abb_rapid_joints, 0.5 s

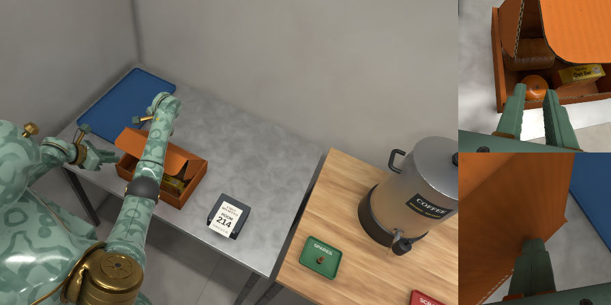R joints 58 -23 -5 49 151 114 11, 583 55 170, 7 35 -94, 43 84 34, 0. L joints 4 16 -23 135 40 -93 45, 420 110 171, 66 -34 -67, -33 -93 15, 20. Torso joints 372. Base. Camera -8 -442 1144, 55 19 -81, 46 -88 11
T_ROB_R: MoveAbsJ [58.3,-22.9,-5.5,48.6,150.9,113.8,10.9], vmax, fine, tool0;
T_ROB_R: g_MoveTo 0.0;
T_ROB_L: MoveAbsJ [3.7,16.1,-23.1,134.5,39.8,-92.8,45.1], vmax, fine, tool0;
T_ROB_L: g_MoveTo 20.5;
Set_torso [371.7];
Set_base [0.0,0.0,0.0];

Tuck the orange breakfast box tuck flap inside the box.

T_ROB_R: MoveAbsJ [57.3,-22.9,-5.9,49.8,150.5,114.4,10.6], vmax, fine, tool0;
T_ROB_R: g_MoveTo 4.5;
T_ROB_L: MoveAbsJ [13.6,21.6,-15.9,131.4,86.3,-100.6,46.8], vmax, fine, tool0;
T_ROB_L: g_MoveTo 14.5;
Set_base [0.2,0.1,0.0];
